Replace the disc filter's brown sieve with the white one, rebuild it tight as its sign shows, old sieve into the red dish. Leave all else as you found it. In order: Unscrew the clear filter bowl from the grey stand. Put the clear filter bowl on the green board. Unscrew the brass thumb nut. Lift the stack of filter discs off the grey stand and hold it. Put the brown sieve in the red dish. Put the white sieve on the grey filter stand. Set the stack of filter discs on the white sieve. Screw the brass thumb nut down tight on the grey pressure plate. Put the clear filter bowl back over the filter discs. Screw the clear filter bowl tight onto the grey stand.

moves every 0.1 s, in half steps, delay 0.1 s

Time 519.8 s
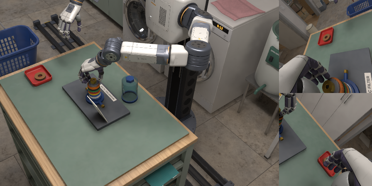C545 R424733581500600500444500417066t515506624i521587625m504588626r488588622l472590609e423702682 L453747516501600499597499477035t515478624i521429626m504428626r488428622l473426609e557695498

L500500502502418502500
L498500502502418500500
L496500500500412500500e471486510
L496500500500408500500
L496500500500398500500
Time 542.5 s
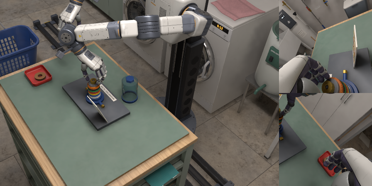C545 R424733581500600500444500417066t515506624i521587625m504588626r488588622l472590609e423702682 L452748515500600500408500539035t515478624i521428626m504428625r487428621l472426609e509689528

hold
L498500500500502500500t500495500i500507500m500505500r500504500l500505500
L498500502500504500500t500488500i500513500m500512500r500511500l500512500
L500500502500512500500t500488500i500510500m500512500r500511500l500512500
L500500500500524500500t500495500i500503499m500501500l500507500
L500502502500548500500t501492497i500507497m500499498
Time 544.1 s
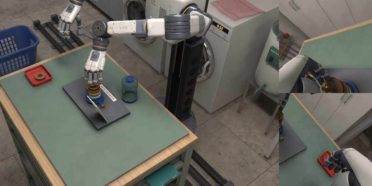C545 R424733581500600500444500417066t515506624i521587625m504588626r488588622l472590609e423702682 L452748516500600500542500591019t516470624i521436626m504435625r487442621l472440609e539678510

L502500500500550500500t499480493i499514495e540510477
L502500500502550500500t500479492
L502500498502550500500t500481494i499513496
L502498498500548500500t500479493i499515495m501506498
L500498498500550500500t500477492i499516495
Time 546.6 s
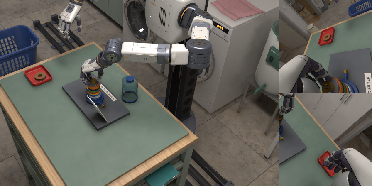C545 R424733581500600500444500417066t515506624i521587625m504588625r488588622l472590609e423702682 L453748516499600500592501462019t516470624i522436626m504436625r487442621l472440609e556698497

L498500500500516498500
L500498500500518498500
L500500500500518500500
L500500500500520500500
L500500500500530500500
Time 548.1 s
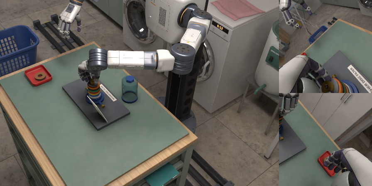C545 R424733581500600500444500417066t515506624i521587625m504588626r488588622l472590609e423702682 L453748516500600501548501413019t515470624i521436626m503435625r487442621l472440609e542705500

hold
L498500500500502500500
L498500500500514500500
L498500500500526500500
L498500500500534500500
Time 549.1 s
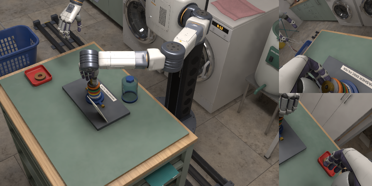C545 R424733581500600500444500417066t515506624i521587625m504588626r488588622l472590609e423702682 L453748515500600501514501401019t515470624i521436626m504435625r487442621l472440609e531706505

L498500502500514500500
L498500502498512500500
L500500502498512500500
L500500502498514500500
L498500502500522500500
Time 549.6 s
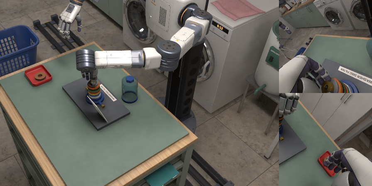C545 R424733581500600500444500417066t515506624i521587625m504588626r488588622l472590609e423702682 L453748515500600501503501400019t515470624i521436626m504436625r487442621l472440609e528707507

L500500502500528500500
L500500502500520500500
L500500502500492500500
hold
hold
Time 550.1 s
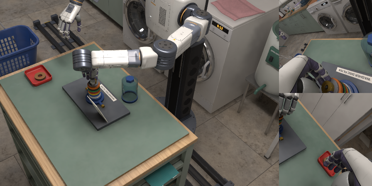C545 R424733581500600500444500417066t515506624i521587625m504588626r488588622l472590609e423702682 L453748515500600501497501400019t514470624i521437626m504435625r487442621l472440609e526707508

hold
hold
Lt499486496i499510497m501504499
Lt500497500i500502500m500501500
Lt500502500i500498500m500498500r500498500l500498500
Lt500503500i500496500m500496500r500496500l500496500
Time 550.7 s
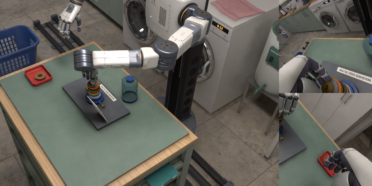C545 R424733581500600500444500417066t515506624i521587625m504588626r488588622l472590609e423702682 L453748516500600501497501400022t515472625i522436626m504435625r487442621l472440609e526707508

Lt499507499i500490499m500491500r500488500l500491500
Lt499520499i500480499m500480500r500476500l501479501
Lt500529499i500472499m500476501r500468501l500472499
Lt500525500i500476500m500477500l500476497
Lr500483500l501485496
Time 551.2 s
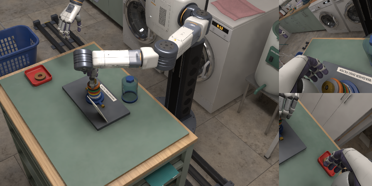C545 R424733581500600500444500417066t515506624i521587625m504588626r488588622l472590609e423702682 L453748516500600501497501400077t515500624i522407626m504408626r487409622l472410609e526707508

Lt500505500l500491496
Li499499500
hold
L500498498
hold
L500490500
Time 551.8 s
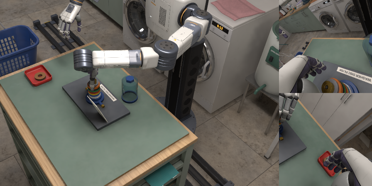C545 R424733581500600500444500417066t515506624i521587625m504588626r488588622l472590609e423702682 L453748515500600501497501400088t515505624i521401626m504402625r487401622l473404606e526707508

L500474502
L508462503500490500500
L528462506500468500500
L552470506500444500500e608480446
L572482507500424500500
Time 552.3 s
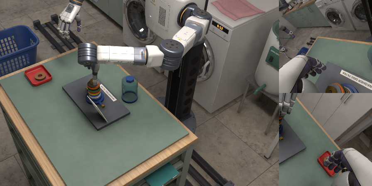C545 R424733581500600500444500417066t515506624i521587625m504588626r488588622l472590609e423702682 L458740516500600500518500402088t515505624i521401626m504402625r487401622l473404606e538703502

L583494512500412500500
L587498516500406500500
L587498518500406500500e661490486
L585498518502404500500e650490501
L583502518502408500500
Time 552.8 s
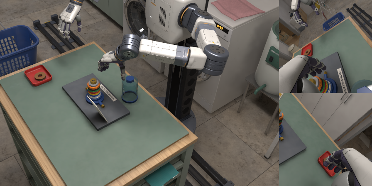C545 R424733581500600500444500417066t515506624i521587625m504588626r488588622l472590609e423702682 L480739520500600499585500447088t515505624i521401626m504402625r487401622l473404606e579701495

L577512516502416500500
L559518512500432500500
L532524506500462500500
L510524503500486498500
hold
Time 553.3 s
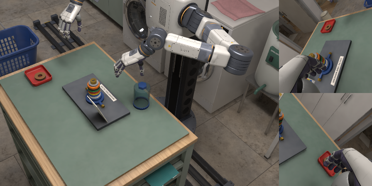C545 R424733581500600500444500417066t515506624i521587625m504588626r488588622l472590609e423702682 L493744523500600499600500492088t515505624i521401626m504402625r487401622l473404606e596704498

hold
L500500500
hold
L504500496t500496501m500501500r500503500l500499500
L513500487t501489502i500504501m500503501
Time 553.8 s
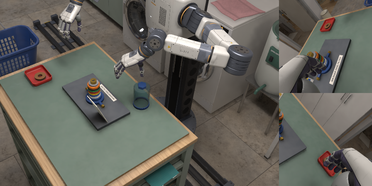C545 R424733581500600500444500417066t515506624i521587625m504588626r488588622l472590609e423702682 L493744522500600499600500492087t515504624i521401626m504402625r487402622l472404606e596704498

L526502478t500496501i500501500m500501500
L543502467t500490501i500505501m500503500
L549506463t500484500i500508501m500504500
L545514465t501481500i500510501m500505500
L532526474t500510499i500497499m500498500
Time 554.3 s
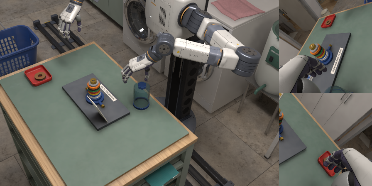C545 R424733581500600500444500417066t515506624i521587625m504588626r488588622l472590609e423702682 L502746515500600500600500492060t515485626i521411627m504408626r487404622l472403606e607709502

L521542482
L511548491500500500500
L504540496
L502524498
L500510500
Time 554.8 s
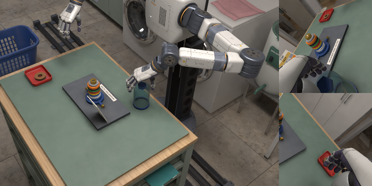C545 R424733581500600500444500417066t515506624i521587625m504588626r488588622l472590609e423702682 L506755512500600500600500492082t515501625i521404626m504404625r487404622l472403606e611712504

hold
hold
L500500500
Lt500493500i500509500m500509500r500508500l500506502
Lt500490500i500511500m500512500r500511500l500508503
Li500510500l500508503
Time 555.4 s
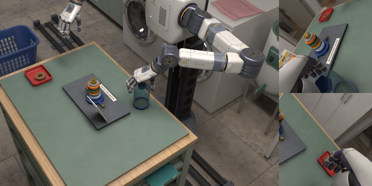C545 R424733581500600500444500417066t515506624i521587625m504588626r488588622l472590609e423702682 L506756512500600500600500492070t515496625i521411626m504411625r487411622l472408608e611712504

Lt500504500i500499500l500505501
Lt500496500i500502500m500500499r500503500l500504500
Lt501486500i500506500m500501499
Lt501477499i500510500m500502500
Lt501481499m500504500
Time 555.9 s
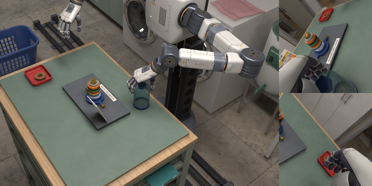C545 R424733581500600500444500417066t515506624i521587625m504588626r488588622l472590609e423702682 L506756512500600500600500492067t515494625i521412626m504412625r487416622l472414609e611712504

L500496500t501481499i500512500m500507500r500502500l500502500
L500486500500498500500i500513499m501508499
L500464500500492500500
L500434502500480500500
L500410502500468500500
L498394502500460500500e482472493
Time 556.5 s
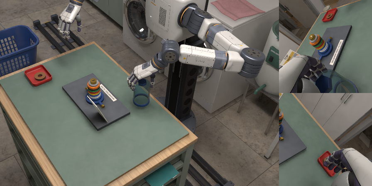C545 R424733581500600500444500417066t515506624i521587625m504588626r488588622l472590609e423702682 L506746512500600500600500502066t515494625i522412625m504413625r487418622l472416609e610710503

L498392500500458500500e475460492
L496392500500456500500
L484406503500454500500
L456434505500452500500
L427462505500450500500
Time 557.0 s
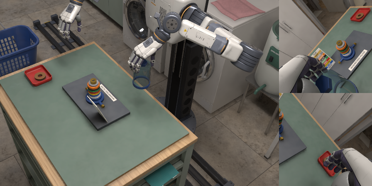C545 R424733581500600500444500417066t515506624i521587625m504588625r488588622l472590609e423702682 L503720512500600500592501540066t515494625i522412625m504413625r487418622l472416609e599698500

L403484507500448500500
L391496508500446500500
L389500510500446500500
L391502510500446500500e362444524
L391500508500446500500e363450536
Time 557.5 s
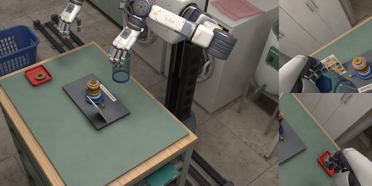C545 R424733581500600500444500417066t515506624i521587625m504588626r488588622l472590609e423702682 L478717514500600500563500578066t515494625i522412625m504413625r487418622l472416609e565682501

L393502508500444502500e364462546
L403510507500442502500e372478551
L421526506498436500500e382492554
L454554503498424500500e402496553
L482574503500420500500e422490552
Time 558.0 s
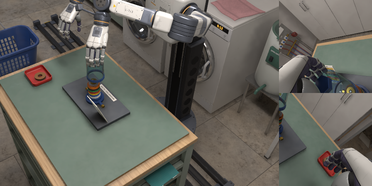C545 R424733581500600500444500417066t515506624i521587625m504588626r488588622l472590609e423702682 L453721516501600500513500599066t515494625i522412625m504413625r487418622l472416609e533676514

L498580500500428502500e441500540
L500578498498444502500e454520523
L502572498500470500500e472532504
L500558498500490500500e486528495
L500542498e496518494
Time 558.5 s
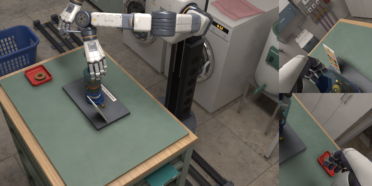C545 R424733581500600500444500417066t515506624i521587625m504588626r488588622l472590609e423702682 L452741516500600500465500594066t515494625i522412625m504413625r487418622l472416609e522681519

L502528500
L500514502
L500510502
hold
Lt504481499i499512500
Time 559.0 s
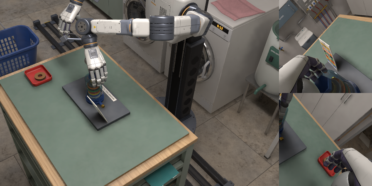C545 R424733581500600500444500417066t515506624i521587625m504588625r488588622l472590609e423702682 L453746516500600500465500594066t514494625i521412625m504413625r487418622l472416609e522683518

hold
hold
L498502500500524500500t504479499i499513500
L496502500500550500500t504478498i499514499m500508499
L496502500500580500500e559490464
L496502500502604500500
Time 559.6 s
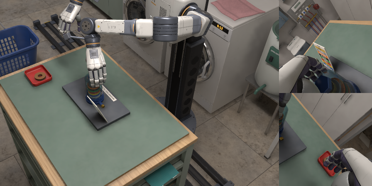C545 R424733581500600500444500417066t515506624i521587625m504588626r488588622l472590609e423702682 L453746516500600500496500600066t515494625i520412625m503413625r487418622l472416609e528681514

L498502500500618500500e594504445
L498502502500618500500
L498502502500616500500e592526453
L498502502502612502500
L500500502502604502500
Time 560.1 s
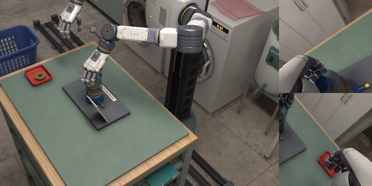C545 R424733581500600500444500417066t515506624i521587625m504588626r488588622l472590609e423702682 L453746516501600500584500555066t516494625i520413625m503413625r487418622l472416609e551686502

L500500502500592502500t501477498i501513500e546536477
L500502502500584500500
L500502502500584500500
L500502502500584500500
L500502500500586500500
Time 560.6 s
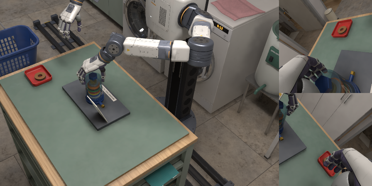C545 R424733581500600500444500417066t515506624i521587625m504588626r488588622l472590609e423702682 L453746516500600500598500480066t515494625i521412625m503413625r487418622l472416609e557697497

L502502500500592500500
L502502500500598500500
L500502500500606500500
L500502500498612500500e401518533
L500502500498618500500
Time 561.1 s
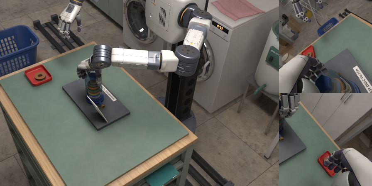C545 R424733581500600500444500417066t515506624i521587625m504588625r488588622l472590609e423702682 L453746515500600500545500411066t516493625i521412625m503413625r487418622l472416609e540707501

L502502500498614500500t500479499i499515500
L502500500500576498500
hold
hold
L502502498498500500500t501477498i500513499
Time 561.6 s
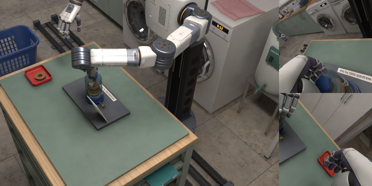C545 R424733581500600500444500417066t515506624i521587625m504588626r488588622l472590609e423702682 L453746516500600501492501400066t515494625i520413626m503414625r487418622l472416609e524707509

hold
Lt501482499i500510500m501505500
L500500498500494500500t500493500i500504500m500502500
L502500498500488500500t500501500i500499500m500499500r500499500l500499500e513494491
L502500498500480500500t500503500i499497500m500497500r500497500l500497500
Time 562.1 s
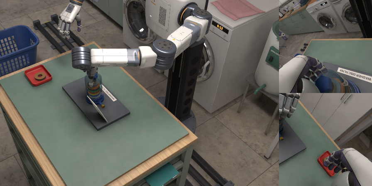C545 R424733581500600500444500417066t515506624i521587625m504588626r488588622l472590609e423702682 L453746516500600501495501400067t514495625i521412625m504413625r487418622l472416609e524707509

L500500498498468500500t500505500i499496500m500496500r500494500l500495500
L500500500498436500500t501506500i500494500m500493500r500488500l501491499
L500500500500404502500t501504500e596492451
L502498500500388502500t501501500i501498500m500497500
L502498502500388502500l499497499
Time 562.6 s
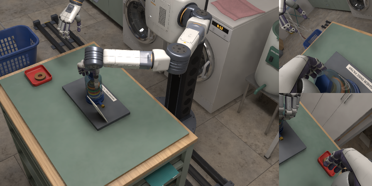C545 R424733581500600500444500417066t515506624i521587625m504588625r488588622l472590609e423702682 L453747515501600499557499418081t515501624i521405625m503405625r487406622l473407607e543705500

L500496504502396502500e580470480
L498498504502406502500e559452492
L498498502500410502500
L500500502500416502500
L500500502500416502500m501500500e507446513
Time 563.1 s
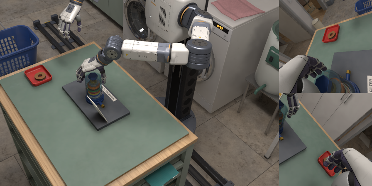C545 R424733581500600500444500417066t515506624i521587625m504588625r488588622l472590609e423702682 L453747516500600499599499488081t515501624i521405625m503405625r487405622l472404607e557695498

L498500500502414500500
L496498500500412500500e473480512
L496500500500410500500
L498502500500402500500
L498498500500390500500
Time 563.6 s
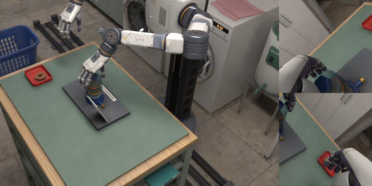C545 R424733581500600500444500417066t515506624i521587625m504588626r488588622l472590609e423702682 L453747516500600500578500563080t515501624i521405625m504405625r487405622l472404607e550687502

L498498500500384500500
L496500500500382500500e400478555
L498502500500380498500e399482563
L498500500500380498500
L500502500500380498500e413506562
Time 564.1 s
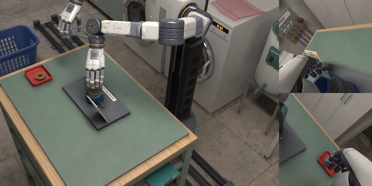C545 R424733581500600500444500417066t515506624i521587625m504588625r488588622l472590609e423702682 L452746515499600500484500599080t515501624i521405625m504405625r487405622l472404607e526683515

L502502500502382498500e421500566
L502500500500382498500
L500498502500384500500e438530550
L500502502500418500500e459520537
L500500500500464500500
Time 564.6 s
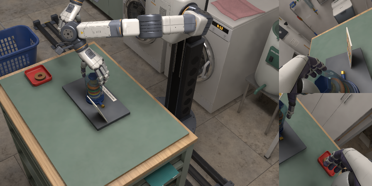C545 R424733581500600500444500417066t515506624i521587625m504588626r488588622l472590609e423702682 L452746515500600500409500541080t515501624i521405625m504405625r487405622l472404607e510687528

hold
hold
hold
hold
L498500498500502500500t500492500i500509500m500508500r500507500l501506502
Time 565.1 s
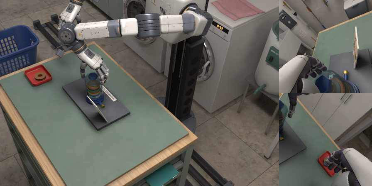C545 R424733581500600500444500417066t515506624i521587625m504588625r488588622l472590609e423702682 L452746515500600500408500539080t515501625i521405625m504405625r487405622l472404607e509687529

L500500498500504500500t500497500i500502500m500501500r500505500l501505502
L500500500500512500500t500489501i500505501m500503500r500505500l500505502
L500500500500524500500t500496500i500499500m500505500r500504500l500505501
L500500500500550500500t500502500i500499500m500505500
L500500500500574500500t500503500m499500500l500501500
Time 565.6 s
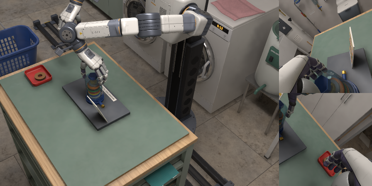C545 R424733581500600500444500417066t515506624i521587625m504588626r488588622l472590609e423702682 L452747515500600500417500556070t515495625i521409626m504411625r487413622l473413609e512685527

L500500502500598500500t500492500i500503500m500501500e552454472
L500500502500614500500t501482499i500509500m500504499
L500500502500622500500t501476498i500511500m500506499
L502500500500622500500e590478444
L504498498500620500500t500477498i500513500m501510500r500503500l500503500
